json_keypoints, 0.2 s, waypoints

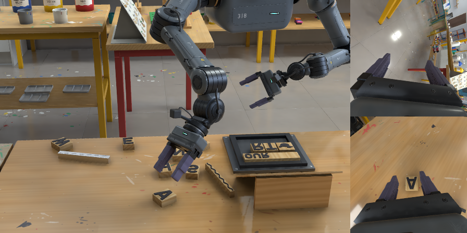R 681 -527 91, 37 -68 -64, -88 -47 -1, 58. L 115 -42 42, -32 -81 -49, -70 -15 70, 94. Base. Camera 1776 -816 760, -88 25 -41, 28 96 -1
{"right": {"points": [636.9, -445.7, 167.2, 715.2, -508.8, 91.2, 646.9, -545.4, 90.7]}, "left": {"points": [152.9, 55.7, 100.5, 74.6, -50.0, 81.2, 154.6, -33.3, 1.8]}, "base": [0.0, 0.0, 0.000]}

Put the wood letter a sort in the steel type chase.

{"right": {"points": [650.5, -449.6, 152.5, 721.5, -523.0, 78.5, 649.5, -551.7, 78.4]}, "left": {"points": [152.8, 55.7, 100.2, 74.5, -49.9, 81.0, 154.5, -33.2, 1.5]}, "base": [0.0, 0.1, 0.000]}
